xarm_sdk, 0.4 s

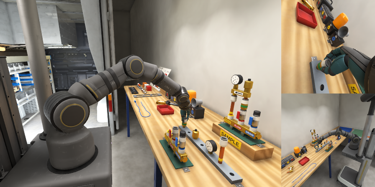R 606 282 62, 0 0 -100, 76 64 0, 19, tips 13 24 104, 20 56 105, 5 56 105. Base. Camera 195 -430 447, 19 94 -27, 98 -20 -1
arm.set_servo_cartesian([605.8, 282.3, 62.4, 179.8, 0.1, 130.1])
arm.set_gripper_position(198)
arm.move_thumb(13.1, 24.2, 104.3)
arm.move_index(20.2, 55.6, 104.8)
arm.move_middle(5.2, 55.7, 104.8)
base.move(0.0, 0.0, 0.0)

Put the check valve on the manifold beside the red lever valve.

arm.set_servo_cartesian([604.2, 280.7, 84.6, 179.8, 0.1, 130.1])
arm.set_gripper_position(32)
arm.move_thumb(15.9, 52.5, 91.9)
arm.move_index(18.1, 40.9, 100.2)
arm.move_middle(4.3, 40.8, 98.8)
